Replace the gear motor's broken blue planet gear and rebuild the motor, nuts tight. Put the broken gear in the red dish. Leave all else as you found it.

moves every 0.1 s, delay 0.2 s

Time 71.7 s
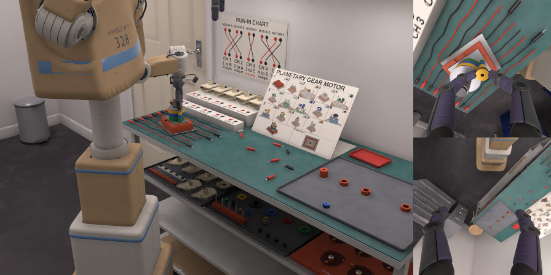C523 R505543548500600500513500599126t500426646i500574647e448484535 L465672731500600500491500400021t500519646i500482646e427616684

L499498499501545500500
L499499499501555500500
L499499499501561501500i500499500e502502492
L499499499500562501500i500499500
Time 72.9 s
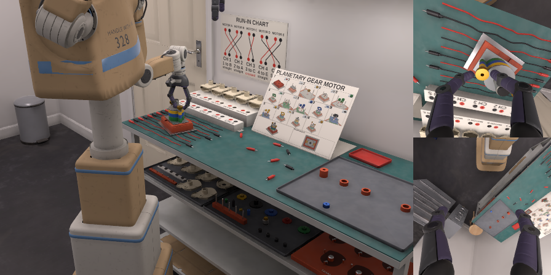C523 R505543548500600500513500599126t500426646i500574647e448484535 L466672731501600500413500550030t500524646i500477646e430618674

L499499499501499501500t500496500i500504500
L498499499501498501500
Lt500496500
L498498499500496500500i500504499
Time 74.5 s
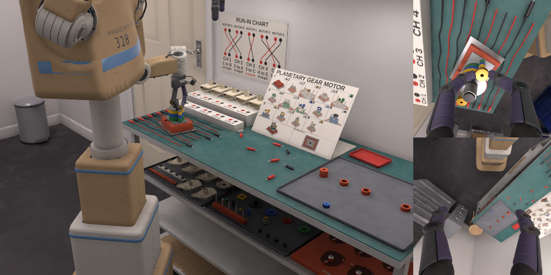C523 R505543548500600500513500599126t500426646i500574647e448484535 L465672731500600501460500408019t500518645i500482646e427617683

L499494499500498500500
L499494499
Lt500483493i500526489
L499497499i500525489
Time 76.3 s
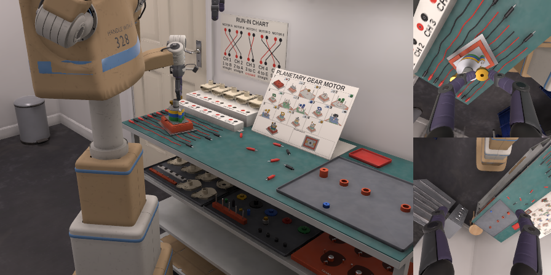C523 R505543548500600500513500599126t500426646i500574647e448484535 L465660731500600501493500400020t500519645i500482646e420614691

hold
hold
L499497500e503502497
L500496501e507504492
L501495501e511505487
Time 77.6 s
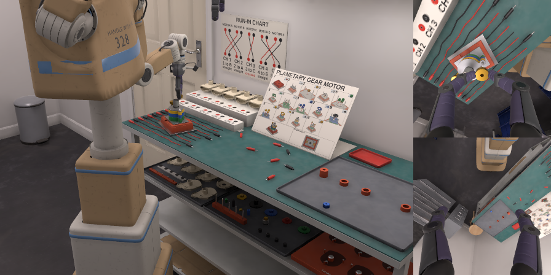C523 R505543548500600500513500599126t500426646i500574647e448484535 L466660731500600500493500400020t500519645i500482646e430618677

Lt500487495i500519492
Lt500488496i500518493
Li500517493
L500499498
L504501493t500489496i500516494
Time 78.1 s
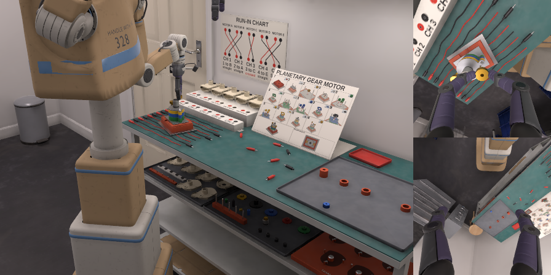C523 R505543548500600500513500599126t500426646i500574647e448484535 L465660731500600500493500400020t500519646i500482646e431618675

L510504487500501500500
L517507480500502500500t500490496i500515494
L524511472500504500500
L531515464500505500500i500514495
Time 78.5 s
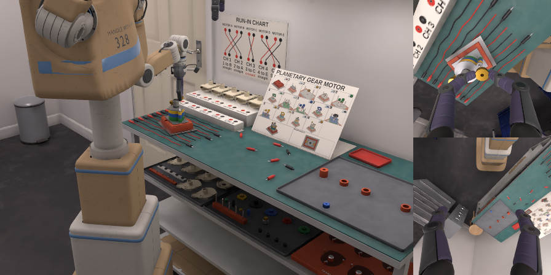C523 R505543548500600500513500599126t500426646i500574647e448484535 L467661728500600500492500400020t500519646i500482646e431619674

L537517459500507499500
L540518456500508499500t500489496i500515494
L541519454499509499500
L540519455499509499500
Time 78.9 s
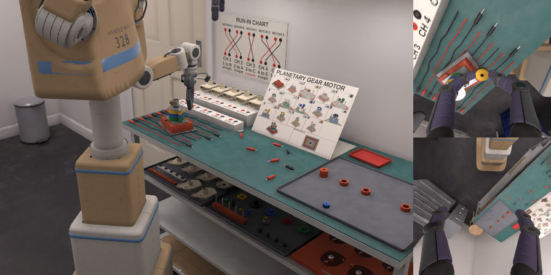C523 R505543548500600500513500599126t500426646i500574647e448484535 L480667715499600501486501401021t500519646i500482646e430619670

L541519454499509499500
L541518454500509499500
L541518455500509499500
L540518456499509499500
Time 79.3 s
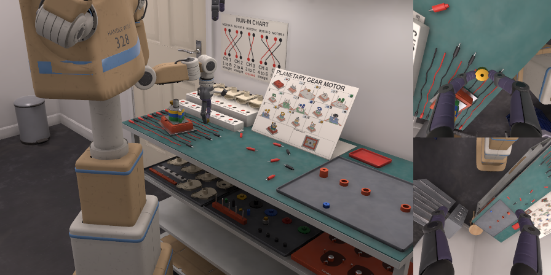C523 R505543548500600500513500599126t500426646i500574647e448484535 L497676696498600500473500404020t500519646i500482646e435619669

L539519457499508498500
L531521466499506498500
L522523476499504499500
L511521487500503499500
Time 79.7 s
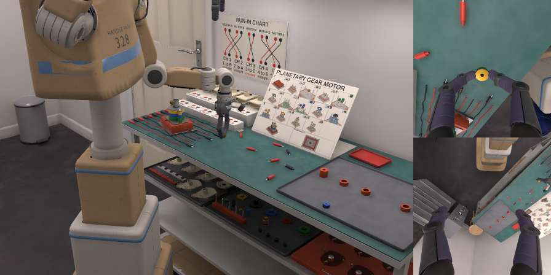C523 R505543548500600500513500599126t500426646i500574647e448484535 L514685677499600501461500408020t500519646i500482646e448616668

L504515495
L500507499
hold
hold
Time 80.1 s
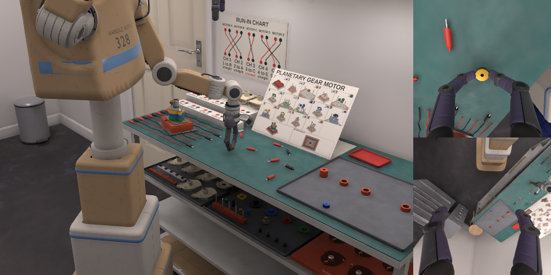C523 R505543548500600500513500599126t500426646i500574647e448484535 L520694671499600501457500410020t500519646i500482646e456614666

L499499500
L499502500499500499500
L499505500
L498506500
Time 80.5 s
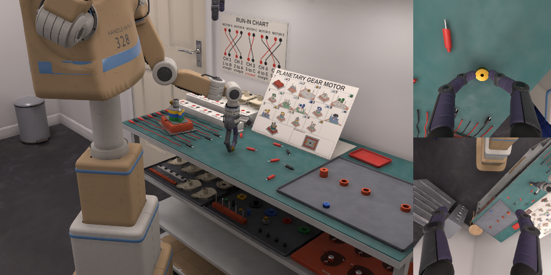C523 R505543548500600500513500599126t500426646i500574647e448484535 L520695671499600500457500410020t500519646i500482646e456614666

L499504500
hold
Li500516494
Lt500487495i500518493
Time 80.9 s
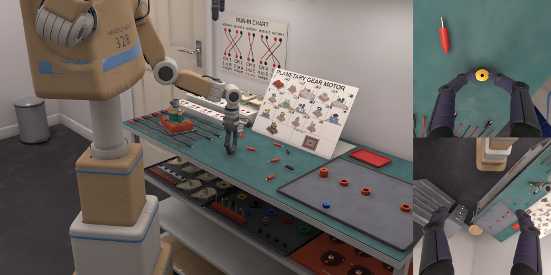C523 R505543548500600500513500599126t500426646i500574647e448484535 L520698671500600499457499410020t500519646i500482646e457613666

Li500519493
Lt500490496i500515495
Lt500497499i500505499
L499498500t500501500i500499500
Lt500503500i500497500
L499498500t500505500i500495500
L499493499
L498487499
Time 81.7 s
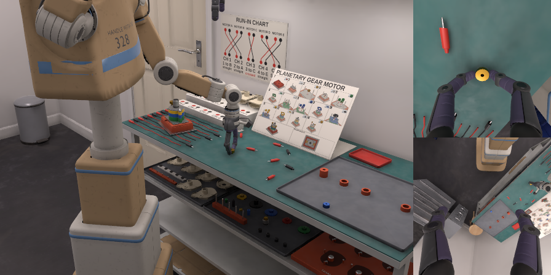C523 R505543548500600500513500599126t500426646i500574647e448484535 L520698671500600499457500410023t500521646i500480646e457613666

L498483499t500501500i500498500
L498480499t500501500
L499479499
L498480500i500499500
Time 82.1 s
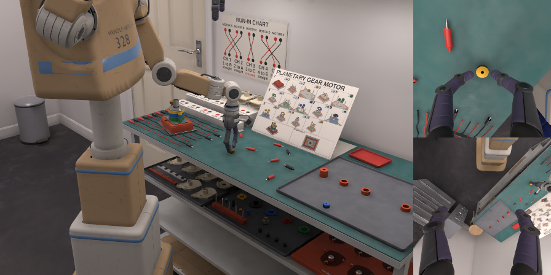C523 R505543548500600500513500599126t500426646i500574647e448484535 L520694671500600500457500410032t500525646i500476646e455614665

L495482504500501500500
L491484509500503500500
L484486519500507500500
L476485528500512501500
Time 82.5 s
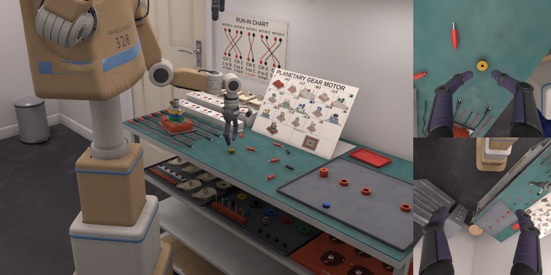C523 R505543548500600500513500599126t500426646i500574647e448484535 L520686672501600500457500410034t500526646i500475646e452615666

L468483538500519501500
L462481545500525500500
L459480548501530500500
L459480549501534501500
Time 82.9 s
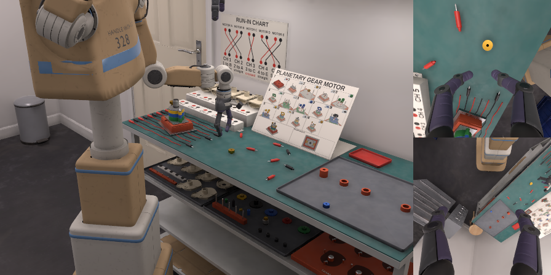C523 R505543548500600500513500599126t500426646i500574647e448484535 L511680683500600499442500418034t500526646i500475646e444617668

L460480548501536501500
L460480548500537501500
L459480549500539501500
L459480548501538501500e518496509
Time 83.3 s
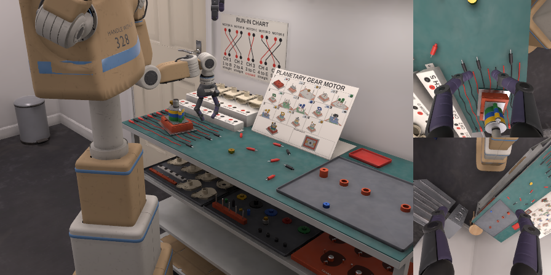C523 R505543548500600500513500599126t500426646i500574647e448484535 L495673703501600499412501453034t500526646i500475646e438619666

L459481549501538501500e518495517
L459483549501536501500
L460487549501533501500
L459492549500530501500
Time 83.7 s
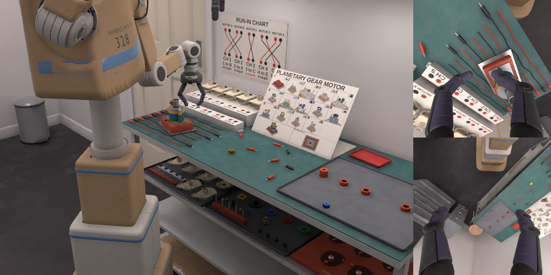C523 R505543548500600500513500599126t500426646i500574647e448484535 L478665724501600499400501506034t500526646i500475646e444617669

L464496544500524501500
L469498537501519500500
L480501524501512500500
L488504513501507500500
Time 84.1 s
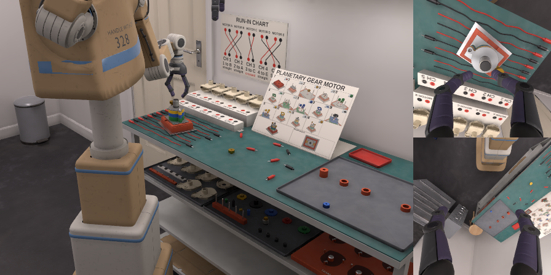C523 R505543548500600500513500599126t500426646i500574647e448484535 L462662745500600499412501547034t500526646i500475646e446614684

L494503505
L498501501501501500500
hold
L499499499
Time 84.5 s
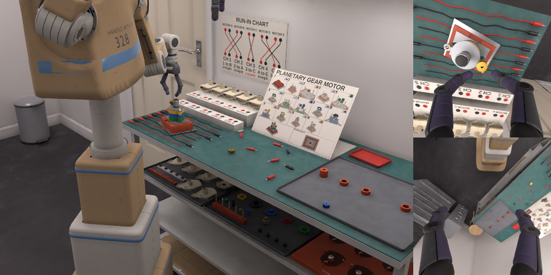C523 R505543548500600500513500599126t500426646i500574647e448484535 L456664752500600499418501558034t500526646i500475646e443613690

hold
hold
hold
L499502498
L498507497
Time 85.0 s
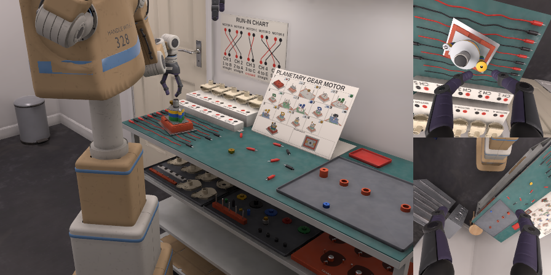C523 R505543548500600500513500599126t500426646i500574647e448484535 L456664752500600500418500558034t500526646i500475646e442613690

L498512498
L499514499
L499513499
L499509499
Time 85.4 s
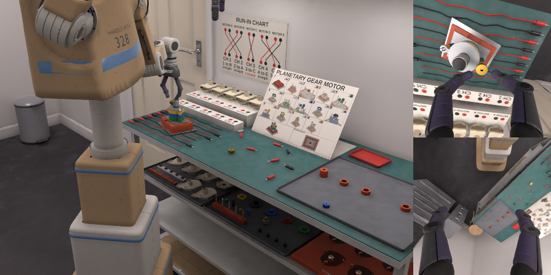C523 R505543548500600500513500599126t500426646i500574647e448484535 L456668752500600500418500558034t500526646i500475646e440614689

L499505499
L499503499
L499501499
L499500499
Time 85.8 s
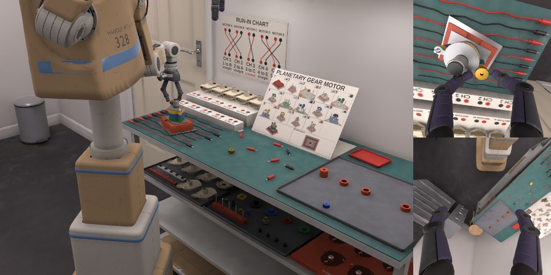C523 R505543548500600500513500599126t500426646i500574647e448484535 L456673752500600500418500558034t500526646i500475646e438614690

hold
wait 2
L499498499500499500500t500496500i500504500
hold
L498499499500498500500t500496500i500504500
